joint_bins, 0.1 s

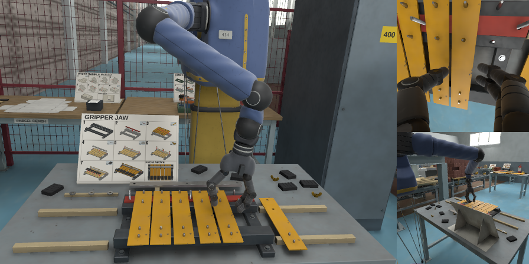R joints 85 22 -114 76 -72 -4 59, 848 -186 97, -1 -17 -99, 6 98 -17, 62, tips 0 -43 176, 15 42 178, -15 41 178. Torso joints 918. Base. Camera 1698 -452 607, -94 17 -30, 17 98 5

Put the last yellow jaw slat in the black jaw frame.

128 124 128 128 129 129 132 105 128 128 128 128 128 128 128 128 128 129 128 128 128
